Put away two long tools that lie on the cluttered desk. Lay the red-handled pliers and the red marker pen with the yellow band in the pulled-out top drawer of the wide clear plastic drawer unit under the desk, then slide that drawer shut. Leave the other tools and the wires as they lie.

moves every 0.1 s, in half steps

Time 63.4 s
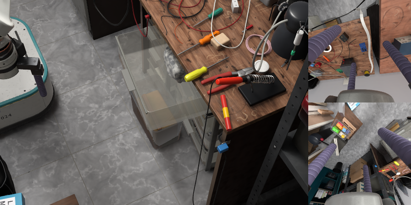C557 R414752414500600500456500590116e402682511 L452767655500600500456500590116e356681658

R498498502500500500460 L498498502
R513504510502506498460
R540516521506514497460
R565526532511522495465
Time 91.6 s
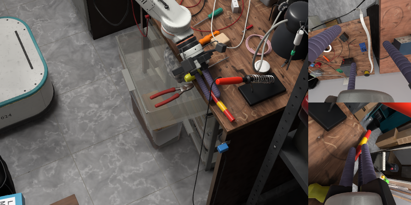C557 R543813451548554431530416455019e439730539 L452766655500600500456500590116e355682658

hold
hold
hold
hold
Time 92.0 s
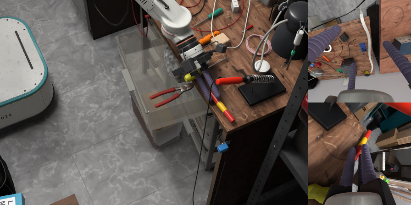C557 R544813451547555431530416455019e439730539 L452767655500600500456500590116e355682658

R496494504 L496498502
R494492503
hold
hold
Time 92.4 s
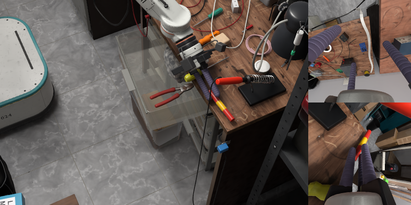C557 R543812451547555431530416455019e439729540 L452767655500600500456500590116e355682658

hold
R478490520504492502500
R457484537506482505500
R451478543505480507500
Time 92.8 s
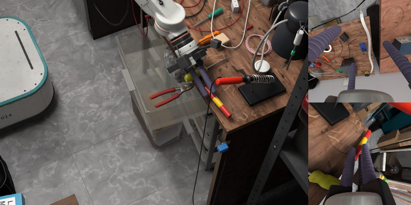C557 R539811455551557435535418455019e437723544 L452767655500600500456500590116e355682658

R451482541507482507500
R451486537509482507500
R448490532507482509500
R443496526507482509500
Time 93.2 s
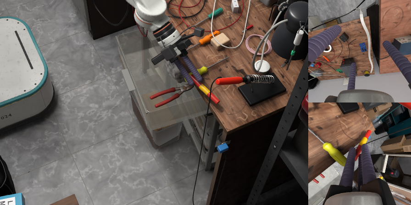C557 R529808463556563446545422457019e431711550 L452767655500600500456500590116e355682658

R437502519507482509500e482462500
R436520515507482509500e489474495
R441538519507482509500e497492494
R453552525507480509500e506510497
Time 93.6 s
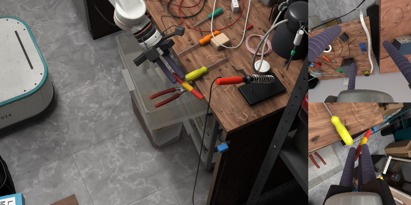C557 R516813467559569457556427460019e428706552 L452767655500600500456500590116e355681658

R466560534507478509500e512520497
R477568546507474507500
R484572554507472505500
R485576561507470505500
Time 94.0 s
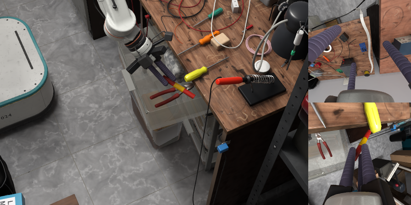C557 R511828477561574473567433468019e432711553 L452767655500600500456500590116e355681658

R485578565507468505500
R487578561508468503500
R490578553506472503500
R492576535504478500500
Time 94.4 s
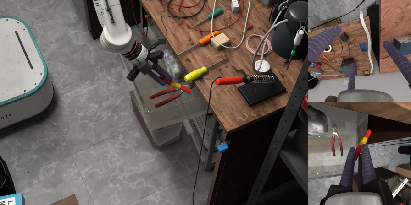C557 R508846490563577491575436481019e436721551 L452767655500600500456500590116e355681658

R498572516502482500500
R508568503500486500500e520572480
R518564500498488500500
R534554506496492500500
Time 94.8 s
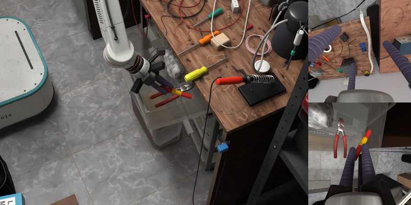C557 R510862492563577498577437490019e440736547 L452767655500600500456500590116e355681658

R547544513496494500500
R552538520496494500500
R554540522496496500500
R552544520496498500500
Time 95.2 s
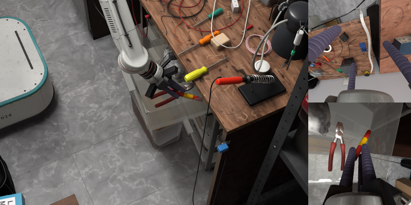C557 R522873495563577499577437495019e442748546 L452767655500600500456500590116e355681658

R546550517496498498500e500574496
R541550515498496498500e497576494
R533546512498498498500
R521538508
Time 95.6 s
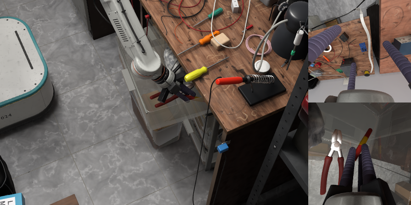C557 R532884499564577499577436498019e441762544 L452767655500600500456500590116e355681658

R511530505498500498512
R504514502
hold
hold
